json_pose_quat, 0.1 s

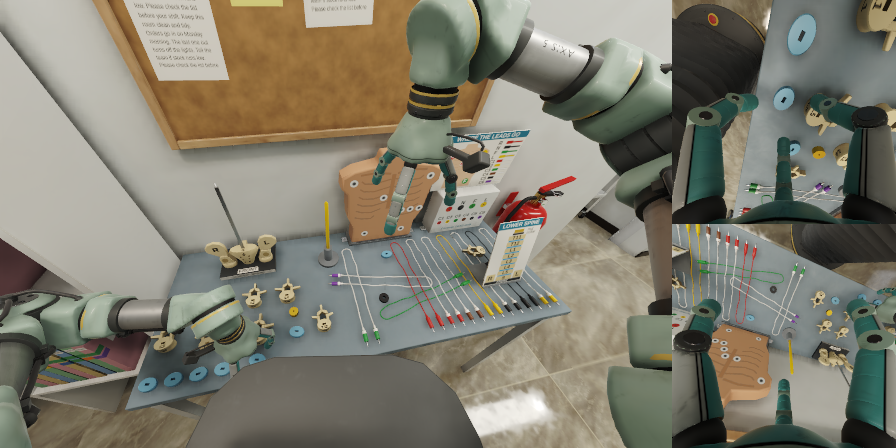R 432 -133 1220, 0 0 -100, 0 100 0, 142, tips 0 -82 147, 71 41 147, -71 41 147. L 294 210 848, 1 0 -100, 54 84 0, 67, tips 0 42 146, 36 -21 147, -36 -21 147. Base. Camera 108 -1 1470, 72 -1 -69, -2 -100 0
{"right": {"position": [0.432, -0.133, 1.220], "rotation": [0.001, 0.000, -1.000, 0.000], "gripper": 0.142, "thumb": [0.000, -0.082, 0.147], "index": [0.071, 0.041, 0.147], "middle": [-0.071, 0.041, 0.147]}, "left": {"position": [0.294, 0.210, 0.848], "rotation": [0.003, 0.283, 0.959, 0.000], "gripper": 0.067, "thumb": [0.000, 0.042, 0.146], "index": [0.036, -0.021, 0.147], "middle": [-0.036, -0.021, 0.147]}, "base": [0.000, 0.000, 0.000]}

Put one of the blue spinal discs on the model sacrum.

{"left": {"position": [0.274, 0.210, 0.836], "rotation": [0.002, 0.277, 0.961, 0.000], "index": [0.036, -0.020, 0.146]}}
